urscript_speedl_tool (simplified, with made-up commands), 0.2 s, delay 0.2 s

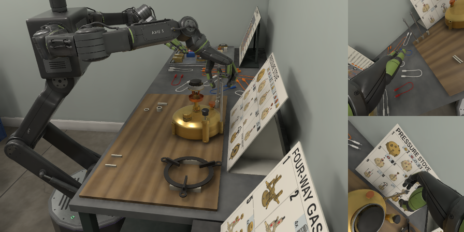R 141 387 960, 6 99 -11, 100 -6 -1, 38, tips 15 20 124, 24 73 125, 6 73 125, -10 40 66, -21 39 59. L -65 416 1437, -4 100 1, -98 -4 19, 30, tips 55 -104 74, 27 -144 97, 5 -153 102, -18 -145 97, -40 -123 85. Base. Camera 601, -3 46 89, 100 5 0

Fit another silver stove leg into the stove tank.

right: speedl(in_tool([0.030, 0.009, -0.120, 0.00, 0.00, 0.00]), a=5)
right: rq_move(154)
right: set_thumb([0.000, 0.000, 0.000])
right: set_index([0.000, 0.000, 0.000])
right: set_middle([0.000, 0.000, 0.000])
right: set_ring([0.000, 0.000, 0.000])
right: set_little([0.000, 0.000, 0.000])
left: speedl(in_tool([0.000, 0.000, 0.000, 0.00, 0.00, 0.00]), a=5)
left: rq_move(176)
left: set_thumb([0.000, 0.000, 0.000])
left: set_index([0.000, 0.000, 0.000])
left: set_middle([0.000, 0.000, 0.000])
left: set_ring([0.000, 0.000, 0.000])
left: set_little([0.000, 0.000, 0.000])
set_base([0.000, 0.000, 0.00])
